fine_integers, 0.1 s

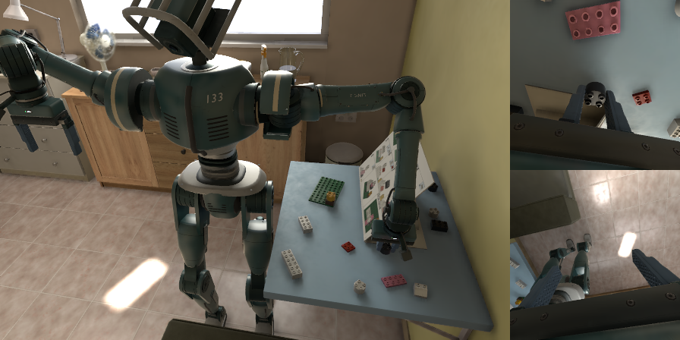R 292 -297 447, 0 0 -100, 0 -100 0, 110. L 125 545 55, -30 0 -96, -1 -100 0, 30. Base. Camera 890 328 862, -79 -18 -58, -19 98 -4
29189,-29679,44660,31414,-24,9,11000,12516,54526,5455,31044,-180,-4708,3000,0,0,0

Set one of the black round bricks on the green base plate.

29190,-29684,44651,31419,-24,11,11000,13131,49389,6015,30782,1604,-4701,30,1,2,-3
